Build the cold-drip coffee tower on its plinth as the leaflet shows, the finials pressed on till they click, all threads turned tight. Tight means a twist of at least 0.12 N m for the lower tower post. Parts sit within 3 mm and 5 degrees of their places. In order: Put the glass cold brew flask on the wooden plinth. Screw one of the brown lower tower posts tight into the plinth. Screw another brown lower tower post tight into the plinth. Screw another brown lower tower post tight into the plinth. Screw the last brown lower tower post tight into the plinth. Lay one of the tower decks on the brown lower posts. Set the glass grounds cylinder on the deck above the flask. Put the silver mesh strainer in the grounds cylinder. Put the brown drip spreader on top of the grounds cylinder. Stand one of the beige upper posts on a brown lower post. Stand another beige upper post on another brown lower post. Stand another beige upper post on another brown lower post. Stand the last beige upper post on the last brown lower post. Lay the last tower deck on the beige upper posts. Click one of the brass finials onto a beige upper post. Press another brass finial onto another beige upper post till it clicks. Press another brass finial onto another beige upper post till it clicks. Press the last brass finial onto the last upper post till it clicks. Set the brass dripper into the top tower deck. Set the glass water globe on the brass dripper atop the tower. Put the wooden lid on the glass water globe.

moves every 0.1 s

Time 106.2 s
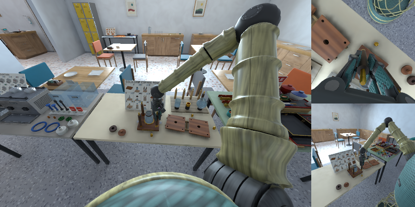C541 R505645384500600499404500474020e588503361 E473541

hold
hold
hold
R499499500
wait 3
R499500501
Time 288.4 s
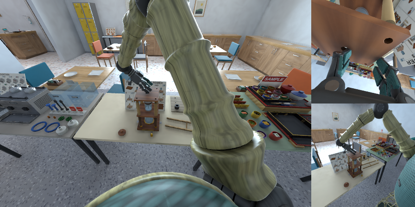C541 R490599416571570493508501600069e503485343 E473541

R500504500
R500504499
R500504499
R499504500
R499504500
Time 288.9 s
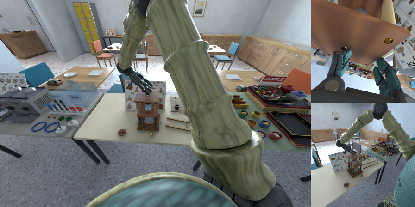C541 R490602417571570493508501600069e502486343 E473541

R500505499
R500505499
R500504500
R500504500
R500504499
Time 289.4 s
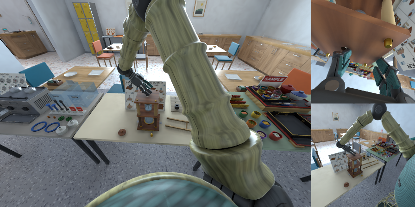C541 R490604417571570494508501600069e501487344 E473541

R500506499
R500499500
hold
hold
hold
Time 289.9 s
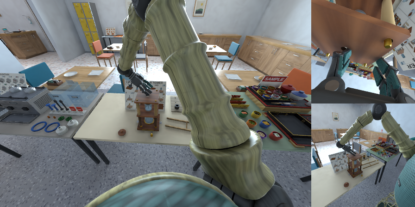C541 R490604417571570494508501600069e501487344 E473541

hold
hold
R500500499500500500511
hold
hold
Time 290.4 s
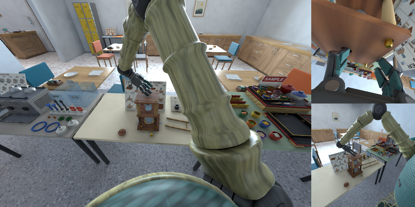C541 R491604416571570494508501600080e501487344 E473541

hold
hold
hold
R500490499
R500481497
R502476484500500502500
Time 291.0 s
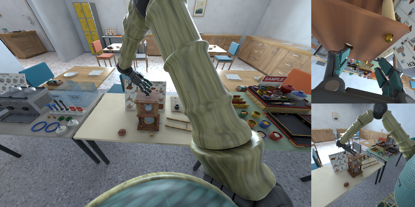C541 R491601416571570493508501600080e502485342 E473541

R504477468501500505500
R506482451501500512500
R507489439501501518460e551455466
R508498433501501520460e559459467
R508506433501501521460
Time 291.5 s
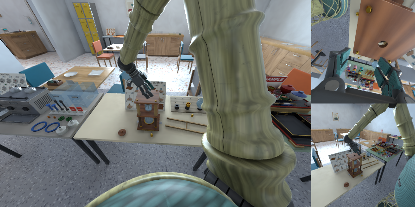C541 R493594390553584496507500600069e521465326 E473541

R507515434500501521467
R505523437500501521500
R504535445500500521500
R503546455500500521500
R501557470501501521500
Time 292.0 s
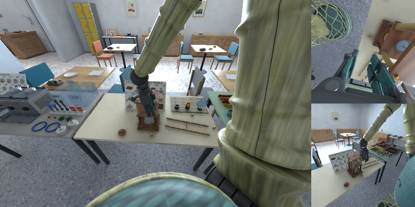C541 R496609360519598499507500600036e543457318 E473541

R498564484501501521500
R496566497501500522500
R495566507501500522500
R495566514501500521500
R495563519501500521500
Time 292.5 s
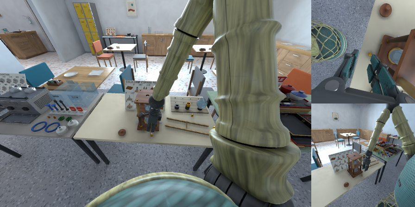C541 R494644359481598501507501600036e542474343 E473541

R495558521502501519500
R497550521502501516500
R497538516502500511500
R498526511501500506500
R499513506
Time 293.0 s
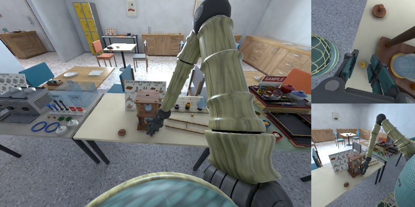C541 R492668368458591502507501600036e550500366 E473541

hold
hold
R500500500
hold
hold
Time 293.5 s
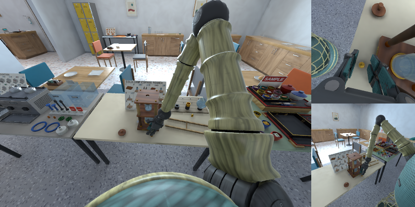C541 R492669368457590503507501600036e550501367 E473541

hold
R500500500
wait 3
R500508502e488505503
R500517503501500500500e483512508
R500522503e483517510
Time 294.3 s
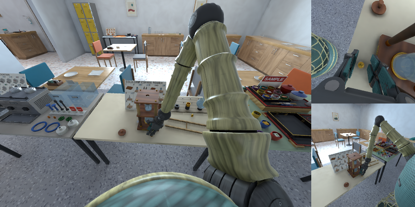C541 R492671369457590503507500600036e546504369 E473541

R501521501e484517509
R501516500e487514507
R500511499e491510505
R499506499e494505503
Re497502501
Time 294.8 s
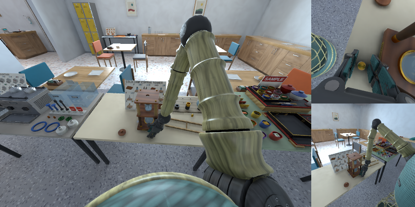C541 R492680370457590503508500600036e541511372 E473541

R500500500
hold
R500500500500500499464
hold
R499499499500500500500
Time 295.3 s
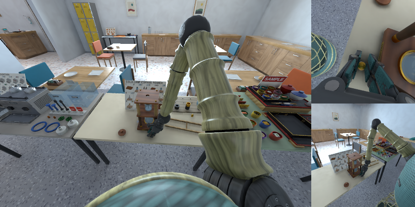C541 R492680370458591504507500600021e540510372 E473541

hold
R500499500
R500494500
R500486500
R500478499
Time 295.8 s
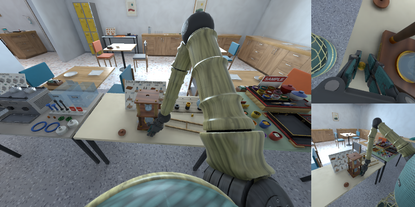C541 R492676370458591504508500600020e542508371 E473541

R500473499
R500477500
R499485500
R499493500
hold
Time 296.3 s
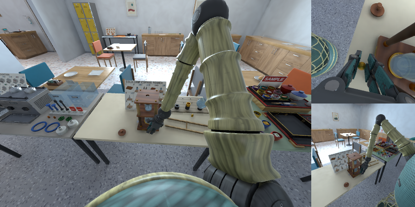C541 R492668369458591504507500600020e549500366 E473541

R500499500
hold
hold
hold
R501490495
R502478490500499500500
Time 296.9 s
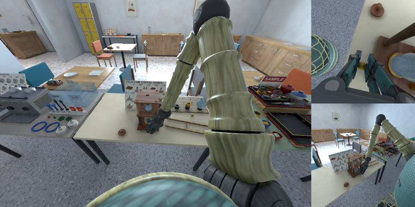C541 R492666369458591503507500600020e550499365 E473541

R503462483500495500500
R503450478500490500500
R503442478500486500500
R502440480499484500500e600495469
R501440486499484500500e599509471
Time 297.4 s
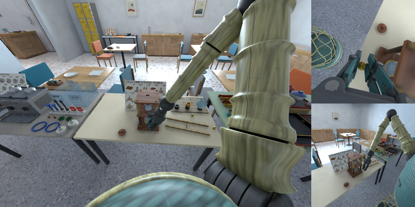C541 R494640359458591496489499599020e582486349 E473541

R498439491499485500500e588518475
R495438500500485500500
R492437509499484500500
R488441522499483500500
R485448535499483500500
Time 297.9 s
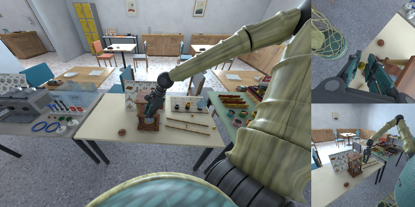C541 R491607361461591484461499592021e614496340 E473541

R481457547500483500500
R479467554500484500500
R478476560500484500500
R478485562500484501500e459507529
R478492564500484501500e455509531
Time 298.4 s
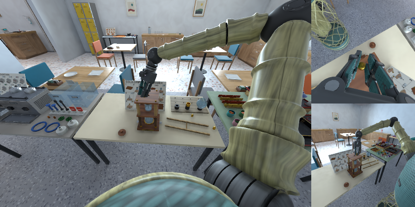C541 R482590389468591472435500576021e602501353 E473541

R478498564501484500500e452514533
R479506560501485500500
R481513554501486500500
R487516539501490500500
R492518522
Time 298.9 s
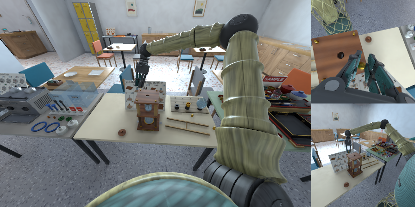C541 R473594418476590464418501557021e579511368 E473541

R497512508501499501500
R499505501
hold
R499500500
hold
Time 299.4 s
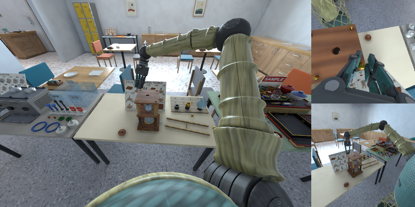C541 R472597421476590465417500556021e577513370 E473541

hold
hold
R500499499
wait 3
R500501499
R500503499
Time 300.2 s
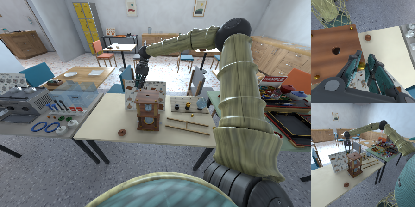C541 R472597420476590465417500556021e577513370 E473541

R500505500
R500505500
R500505500
R500505499
R499505499
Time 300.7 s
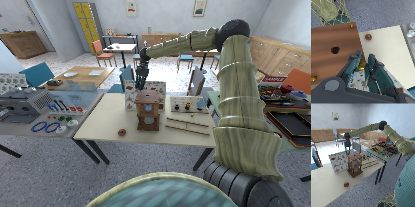C541 R472600421476590465417500556021e577514370 E473541

R499505499
R500504499
R500503499
R500503500
R500504500
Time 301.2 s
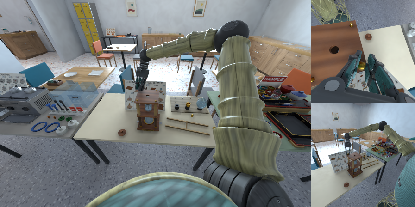C541 R472602421476590465417499556021e577514371 E473541

R500506500
R500507499
R500508499
R500510500
R500510500
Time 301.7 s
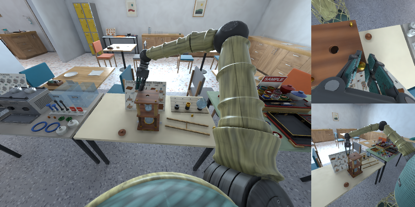C541 R472602421475591465417499556021e577515371 E473541

R500500500
hold
hold
hold
hold
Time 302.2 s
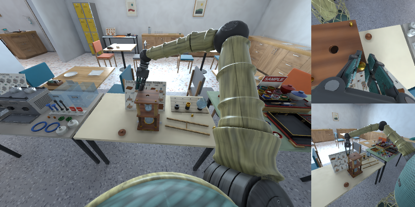C541 R472602421476591465417499556020e577514371 E473541

hold
R500499499500500500515
hold
hold
hold
hold
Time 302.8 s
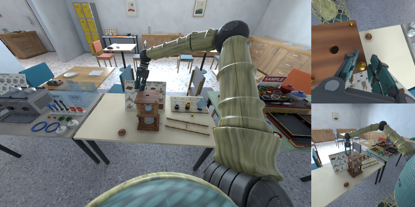C541 R472602421476590465417499556036e577514370 E473541

hold
R499490499
R500479499
R503473499
R509475500
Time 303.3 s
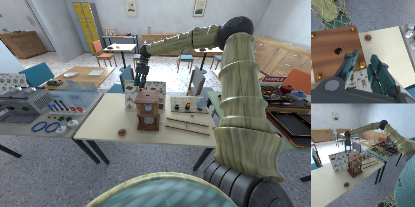C541 R473595420476591465417499556036e578511369 E473541

R526482501501499499500
R545492501502497498514
R559500501503495498500
R565507501504494497500e546507486
R566512502505493496500
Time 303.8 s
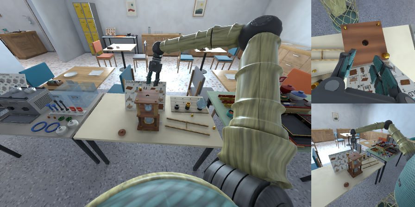C541 R500592421481593469413499550050e596511362 E473541

R565515501505493496500
R566517501505493497500
R565519501505493497500
R564523502505492496500e543521483
R563525502505492496500
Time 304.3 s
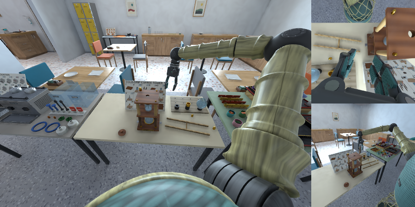C541 R535603422489597476408499538050e620519352 E473541

R562527501505493497500
R560529500505493497500
R559533501505493497500
R557536502506493497500e537537479
R554541501506493498500
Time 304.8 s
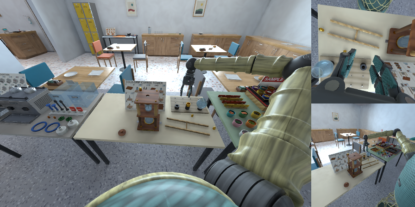C541 R564618422495599484404499528050e641535341 E473541

R551544501506493498500
R546548501506493498500
R540553501506493497500e522541484
R532557500506493497500
R526560499506493498500
